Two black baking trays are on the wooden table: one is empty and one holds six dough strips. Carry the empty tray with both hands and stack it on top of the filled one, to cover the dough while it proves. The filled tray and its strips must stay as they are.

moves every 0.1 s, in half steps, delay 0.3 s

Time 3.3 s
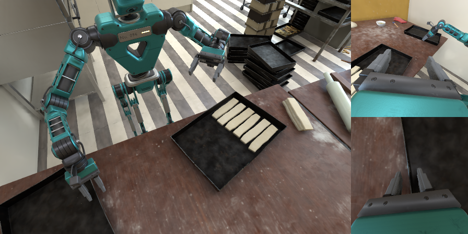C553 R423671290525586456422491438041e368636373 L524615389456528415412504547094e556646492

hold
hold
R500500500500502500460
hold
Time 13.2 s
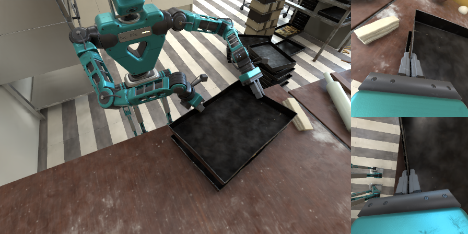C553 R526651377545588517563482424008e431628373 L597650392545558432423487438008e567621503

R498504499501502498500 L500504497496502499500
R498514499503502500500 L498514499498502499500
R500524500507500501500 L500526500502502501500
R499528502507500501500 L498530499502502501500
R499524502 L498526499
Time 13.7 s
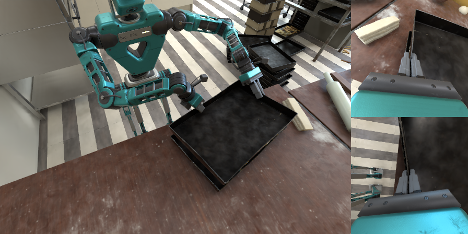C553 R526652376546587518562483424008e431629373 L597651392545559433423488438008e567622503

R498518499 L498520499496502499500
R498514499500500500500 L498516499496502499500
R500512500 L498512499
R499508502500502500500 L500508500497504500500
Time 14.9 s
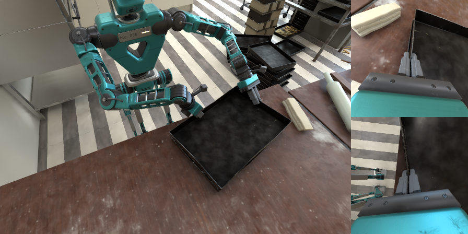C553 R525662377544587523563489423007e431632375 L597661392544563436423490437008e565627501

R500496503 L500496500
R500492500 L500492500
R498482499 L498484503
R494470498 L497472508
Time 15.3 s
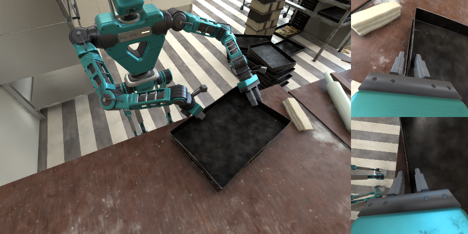C553 R525662377544587523563489423039e431633376 L597661392544563436423490437039e565627501

R485446496 L492450514
R476426494 L488432521e514430524
R465436493 L486440532503500502500e512414530
R458458495 L486456535505500504500e504436528
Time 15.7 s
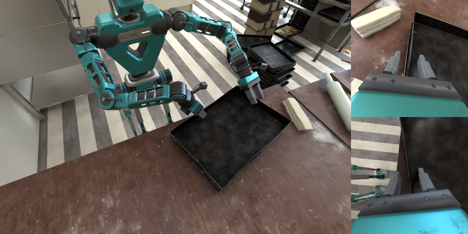C553 R524655376544587523563489423047e430630374 L596654394544563436423490437048e567622503

R455468496500500500500 L484466533506500505500e493490522
R445464496 L481464544512500507500e485532519
R428456495 L478458564519500512500e481544521
R421456494 L473458570520500513500e484534518
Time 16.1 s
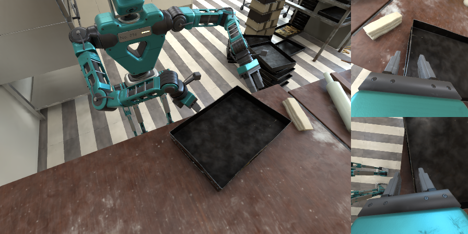C553 R515643375544587523563488423047e425627369 L592643401542566438423490437048e567611509

R426462494 L474462566520500513500
R442470496 L481470554517500511500
R460480497 L487480536512500507500
R480488497 L492490519
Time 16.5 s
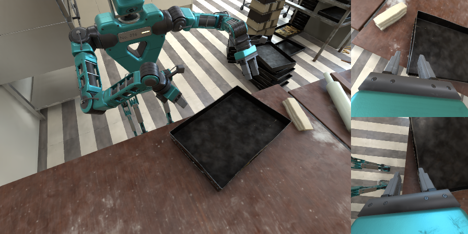C553 R499634373545587522562488423047e413627365 L587634415535578448424492436048e564618513

R493496499 L498494506502500501500
L502498501
hold
hold
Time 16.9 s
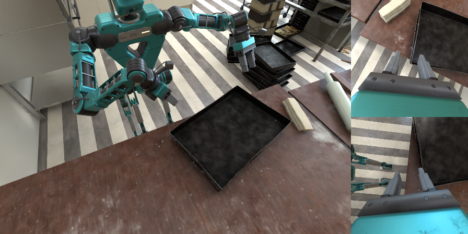C553 R493631373544587523563488423047e409626364 L584632421532582452424493436048e563619513

hold
hold
hold
hold
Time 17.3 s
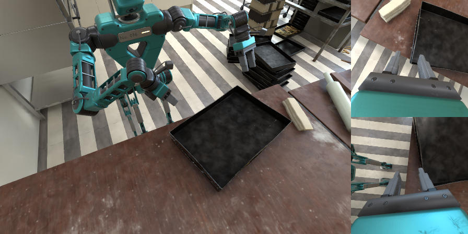C553 R493631373544587523563488423047e409626364 L585631421532582452424493436048e563619513

hold
hold
hold
hold
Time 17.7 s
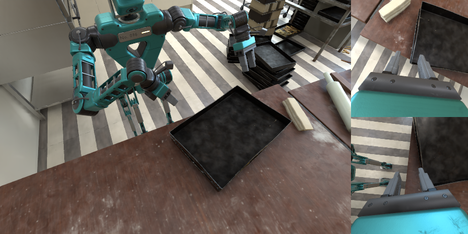C553 R493631373544587523563488423047e409626364 L585631421532582452424493436048e563619513

done
